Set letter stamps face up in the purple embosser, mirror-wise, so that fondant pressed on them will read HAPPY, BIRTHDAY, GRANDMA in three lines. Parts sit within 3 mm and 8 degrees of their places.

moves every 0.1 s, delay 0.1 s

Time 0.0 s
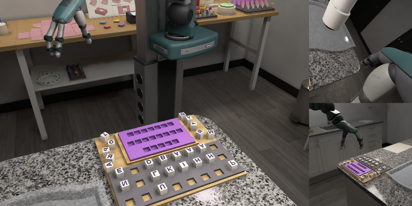C532 R443566429500600500443500418096t515488623i521606624m504606625e507501526

hold
Rm500498500
Ri498500500m500481499
Ri496500500m500456485
Ri495500500m501445462
Rm502458456
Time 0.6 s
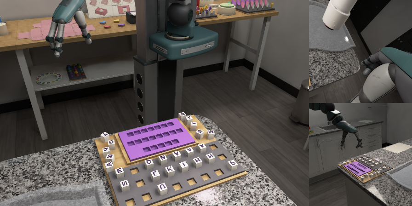C532 R443566429500600500443500418086t515488623i518605624m504573618e507501526

Ri498500500m502482468
hold
Rm500499494
Rm500500496
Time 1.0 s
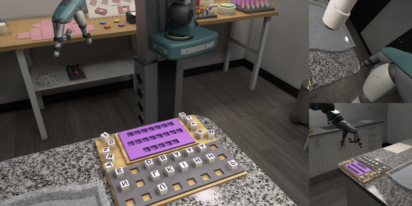C532 R443566429500600500443500418072t515488623i516605624m506544578e507501526

B502500495
Rm500500498 B506500481
R500500500 B511500461
R499500500 B515499445
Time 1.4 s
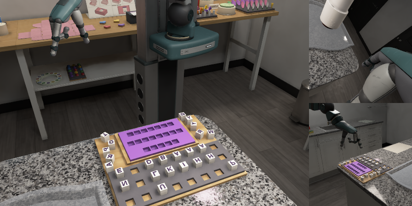C532 R439566430500600500440500420072t515488623i516605624m506544575e506501526

B518499436
R499500500 B519499435
B517499441
B514499454
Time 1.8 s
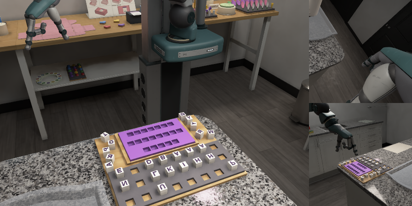C532 R419566440500600500427500432072t515488623i516605624m506544574e502501523

R500500501 B508500473
hold
R501499500
hold
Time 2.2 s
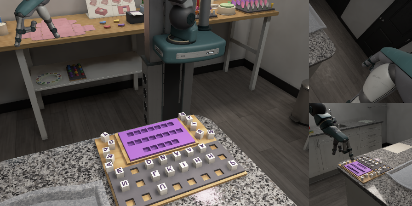C532 R412566445500600500422500437072t515488623i516605624m506544574e500501522

R501500499
hold
hold
hold
R510506492501498499500t500510501i499490501
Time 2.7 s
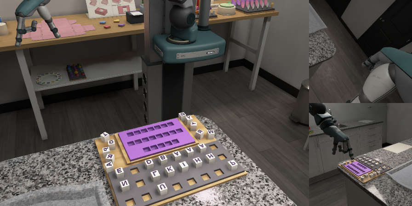C532 R412566445500600500423500437072t515488623i516605624m506544574e500501522

R522513483502495498500t500512501i499489501
R535520476503492497500t500514501i500486501
R542524472503491496500t500512500i500487500
R550527470504490496500t500513500i500487500
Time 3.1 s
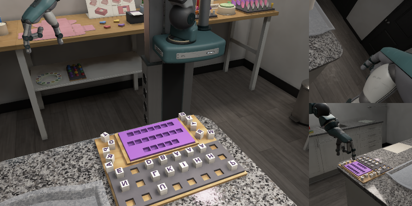C532 R420571439502600502427503432054t515500624i515594625m506544574e501501520

R555529470505489495500t500513500i500488500
R559529472505488496500t500512500i500488500
R560528475505488496500t500510500i500488500
R561528479505488496500t500509500i500493500
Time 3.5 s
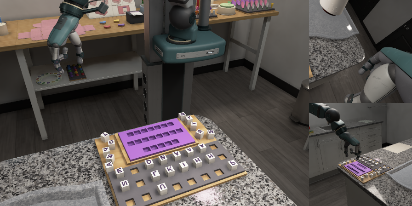C532 R441582428507599510438512422031t515515624i515578625m506544574e505501515

R561528482506489496500t500508500i500495500
R559526486505489496500t500499500
R554523489505490497500t500501499i500494499m500500498
R545518493504492498500t500501500i500498500m501500500
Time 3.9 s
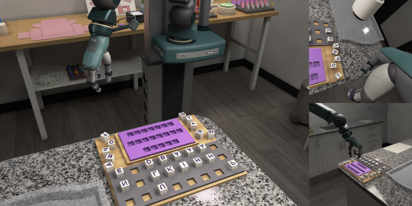C532 R465593422510598519453521414018t515523625i515570625m506544574e510502510

R535514496503494498500t500505499i500497499m500500499
R521508498502497499500t500501500i500500501m500500501
Rt500503500i500496500m500500499
R502500499t500501500i500499500m500500501
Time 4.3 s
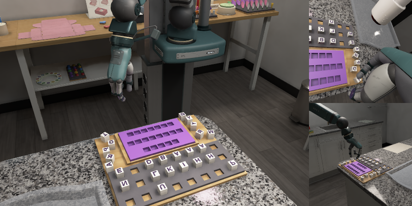C532 R479599420510597524461526412015t515525624i515567625m506543573e513502508

R501500499500500500500i500501500
hold
hold
R497502492500504498500
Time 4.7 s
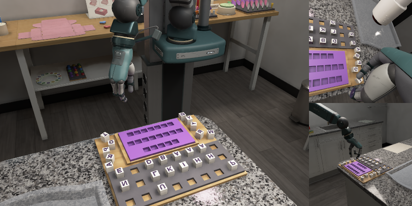C532 R480599420511596524462526412014t515526624i515567625m506543574e514503507

R494505483499508497500
R490511473499513495500
R489514467499516494500
R487518463498518493500
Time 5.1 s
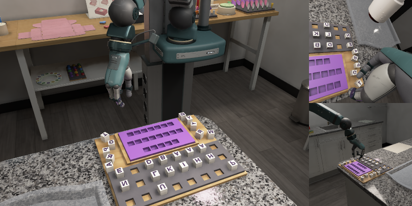C532 R478601414517596522454527416014t515526624i515567626m506543574e511506502

R487522460498519493500
R486526460498519493500
R487528460498519493500
R487529462498519494500
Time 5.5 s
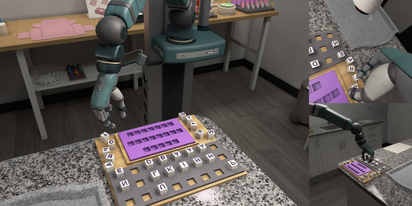C532 R473610398531594514436532430014t515526624i515567626m506543574e505519489

R488529465498517494500
R490526471498514495500
R493521478498511497500
R496512488498507498500
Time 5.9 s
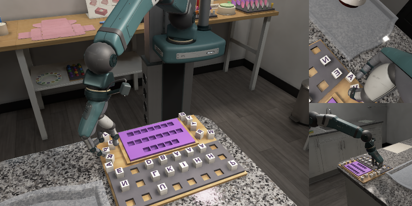C532 R469621383541591504424537446014t515526624i515567626m506543574e501537477

R499504496
hold
hold
R499509500
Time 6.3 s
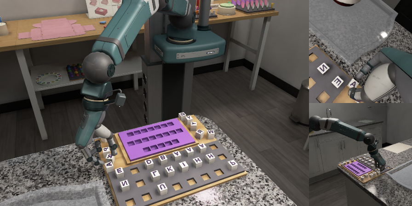C532 R468624380543590500422537450014t515526624i515567626m506543574e500541475

R499518501
R499520501500501500500
R500515500t500503501i500495500
R500508500
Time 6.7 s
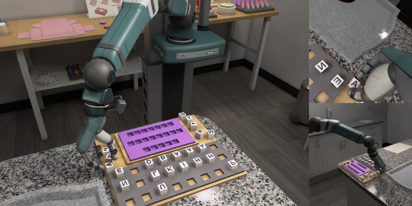C532 R468630380543590500422537450014t515526624i515567626m506543574e499543474

Rt500504500i500494500
Rt499501500i500494500
Rt500501500i500498500
Rt500505499i500496499m500500499
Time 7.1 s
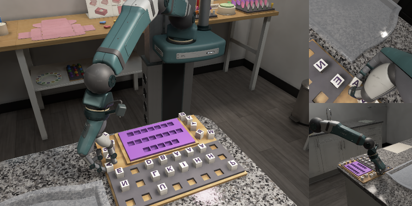C532 R468632380543590500421537451009t515528625i515562626m506543574e499544474

R500499500m500500497
R500494500t501508498i501495498
R500488500m500500497
R500481500t501506499m500500497
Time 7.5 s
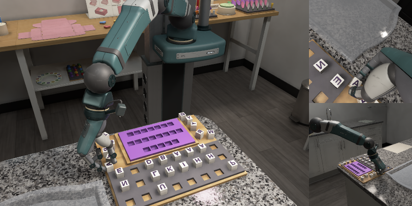C532 R468631380543590500421537451008t515529625i515561626m506544572e499544474

R501477500500499500500t500505499
R504482502502493502500
R507491503503486503500
R510496505505480505500
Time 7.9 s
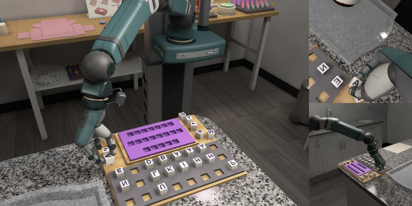C532 R468623380542591502423537448008t515530624i516562625m507544569e500540475

R513497506506475505500
R516497507507470506500
R517498508507467506500
R518498509507466506500
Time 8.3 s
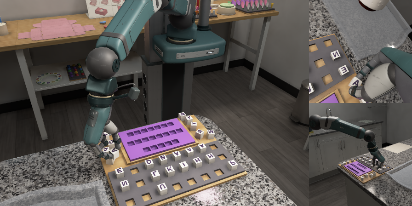C532 R473622383531592522441537428008t515530624i516562625m507544569e502540475

R518499509507466506500
R519501510506465506500
R519502510506465505500
R518503510506467504500
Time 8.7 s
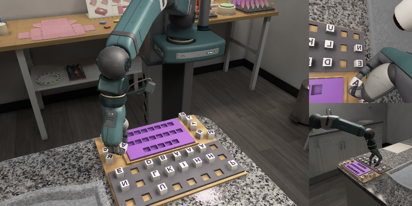C532 R479622388508591540478541411008t515530624i516562625m507544569e506539474

R517503509505470504500
R514504508504475503500
R510503507503481502500
R506502504502489501500
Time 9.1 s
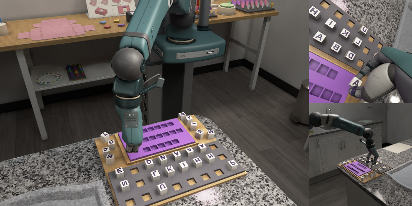C532 R485623392484588544513547413008t515530624i516562625m507544569e509536474

hold
hold
hold
R500508500501502499500
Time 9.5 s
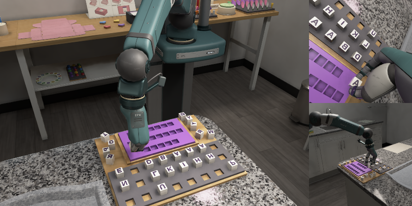C532 R486623393478587544521548415008t515530624i516562625m507544569e510536474

R501515500501503499500
R500515499
R500508499t501504499i500496499
Rt500501500i500499500
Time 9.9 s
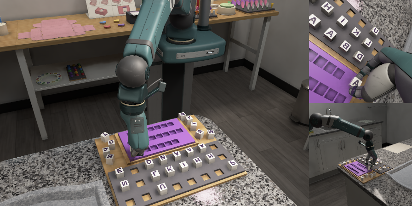C532 R486628393480587546520549415008t515529624i516562625m507544569e510538473

Rt500499500i500502500
Rt500498500i500504500
Rt500496500i500506500
R500500501t501495500i500507500m500500502
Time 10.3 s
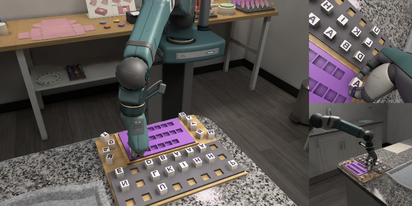C532 R486628393480587546519549415011t515527625i516563625m507544569e510539473

Rt501498500
Rm500500502
Rt500501500i499501500m500500502
Ri499501500m500500502
Rm500500502
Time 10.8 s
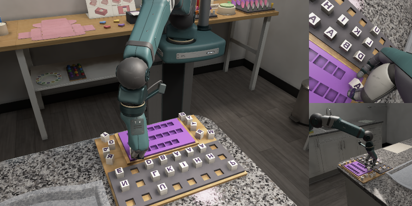C532 R486628393480587546519549415017t515524625i515569625m507543572e510539473

Rm500500502
R500499500
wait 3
R500496500t500504499i501498500
R500491500t500506499i501496500m500500498
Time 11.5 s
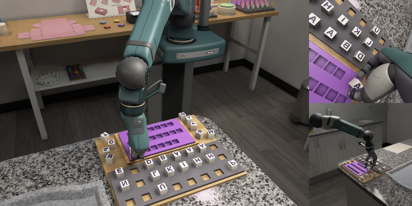C532 R486628393480587545519549415017t515524625i515570625m507543574e510538473

R500485500t500503499i500498500m499500500
R500483500499500500500t499498500
R500487501495499502500m500500502
R500493502491497503500
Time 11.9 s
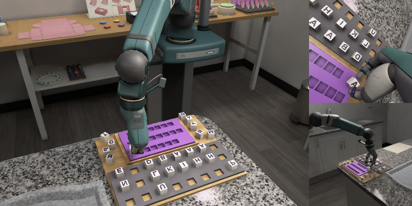C532 R486623393480587545519549415012t515528624i515567625m506543573e510536474

R500498504485494506500t500499500
R500500505480492508500
R500501506478492510500
R500501506479492510500
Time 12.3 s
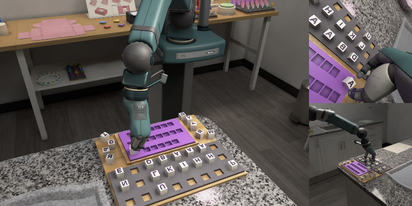C532 R486622393471592526523533408015t515526624i515568625m507543574e512524482

R500502505483494509500
R500503503487496506500
R500502501493498504500
hold
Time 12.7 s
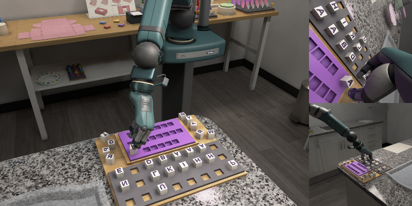C532 R485622394459591500528513405015t515526624i515568625m507543574e514516488

R500500500
R500500500500500500500
R500500500500501499500
R499500499502504497500
R498499498504507494500
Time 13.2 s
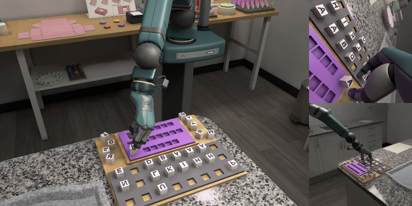C532 R485622394458591497529511405015t515526624i515568625m507543574e514516489

R498499497507512490500
R498498497509516488500
R498498497508515489500
R498499498506512492500
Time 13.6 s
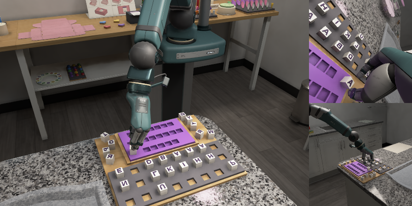C532 R485622394470595511516516403015t515526624i515568625m507543574e513519486

R499499499
R499500500501502498500
hold
R500500500500500500500
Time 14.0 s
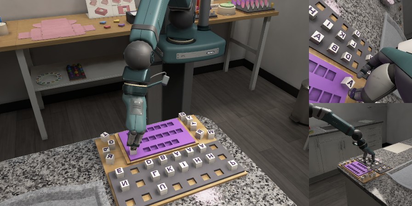C532 R485622393479596519506521402015t515526624i515568625m507543574e512521485

R500501500
R500507500500500500500
R500514500
R500515500
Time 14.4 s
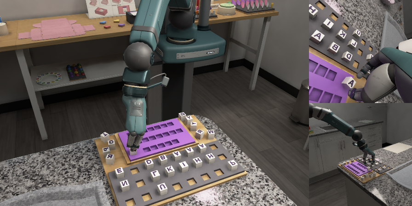C532 R485624393479596519506521402015t515526624i515568625m507543574e512521484

R500512500t500504500i500496500
hold
Rt500504500i500495500
Rt500504500i500495500
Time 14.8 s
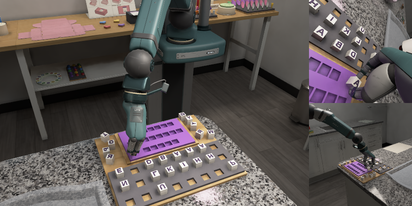C532 R485628393479596519506521402010t515529624i515564625m507543575e511523483

R500500500500501500500i500495500
Rt500499500i500499500
Rt501502499i501497499m500500498
R500500500500500500500m500500497
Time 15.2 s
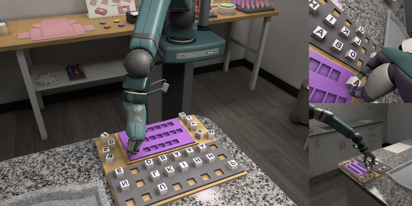C532 R485628393480596519506521402008t515529624i515562626m507543575e511523483

R500499500t500506499i500496499m500500497
R500490500i500496499m500500497
R502482500499499501500m500500497
R509483504496494503500m500500497
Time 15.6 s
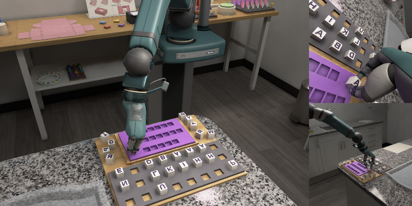C532 R484625393479596519506521402007t515531624i515562626m507544571e512523483

R518490509492489507500t501504499
R530496515487482512500
R537499520483478515500
R535503519484480515500
